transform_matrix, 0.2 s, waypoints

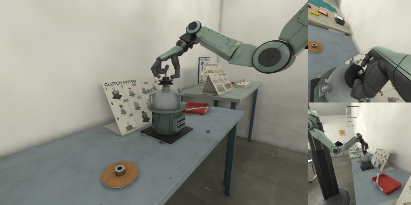R 239 621 275, -5 10 -99, -45 88 11, 28, tips 22 23 129, 22 89 130, 8 53 90, -13 49 80. Base. Camera -434 366 337, 88 42 -24, 42 -91 -4
matrix: -0.890 -0.454 -0.047 0.239 -0.457 0.884 0.096 0.621 -0.002 0.106 -0.994 0.275; gripper: 0.028; thumb: 0.022 0.023 0.129; index: 0.022 0.089 0.130; middle: 0.008 0.053 0.090; ring: -0.013 0.049 0.080
base: 0.000 0.000 0.000

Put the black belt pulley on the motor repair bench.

matrix: -0.890 -0.454 -0.047 0.239 -0.457 0.884 0.095 0.621 -0.002 0.106 -0.994 0.274; gripper: 0.024; thumb: 0.022 0.027 0.129; index: 0.022 0.084 0.130
